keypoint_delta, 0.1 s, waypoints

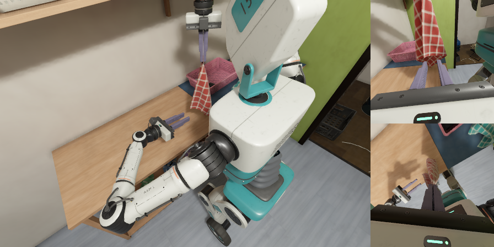R 45 357 683, -2 100 -7, 100 2 -5, 2. L -59 620 588, 73 21 65, 66 0 -75, 30. Base. Camera 773, -7 75 66, 100 9 0

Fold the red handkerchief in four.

R499500496509500500499500508 L485497507510500482517500487
